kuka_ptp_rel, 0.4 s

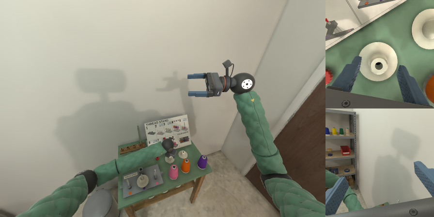R joints 37 35 -6 129 -77 65 -35, 619 -150 712, 18 98 -7, 94 -15 31, 110. L joints 41 19 -70 94 -146 79 39, 711 -88 57, 25 -13 -96, -46 -89 0, 60. Torso joints 865. Camera 154 -7 886, 84 -3 -54, -4 -100 0

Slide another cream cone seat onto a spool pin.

L: PTP_REL {A1 -0.90, A2 -0.67, A3 -0.70, A4 -2.90, A5 -0.93, A6 -2.66, A7 -0.62}
